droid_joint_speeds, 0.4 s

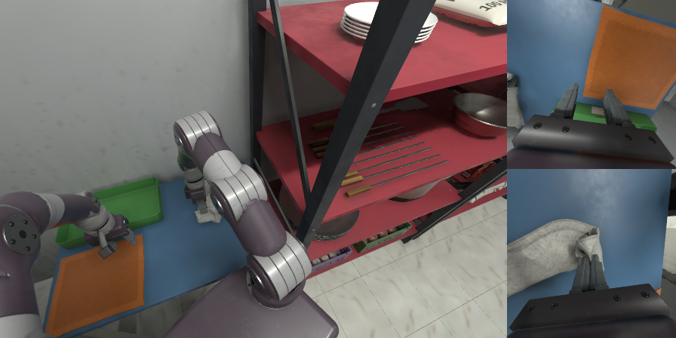R joints 9 56 6 89 7 45 -75, 444 -227 877, -27 13 -95, -83 47 30, 5. L joints -19 39 14 90 0 37 -4, 479 44 956, 1 0 -100, 39 92 0, 48. Torso joints 757. Base. Camera -2 -56 1630, 46 -46 -76, -71 -71 0

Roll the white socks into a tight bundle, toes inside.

[0.10, 0.39, -0.12, -0.50, -0.02, 0.27, -0.15, 0.63, 0.00, -0.01, 0.00, 0.01, 0.00, -0.01, 0.00, 0.48, 0.000, 0.000, 0.000, 0.000]
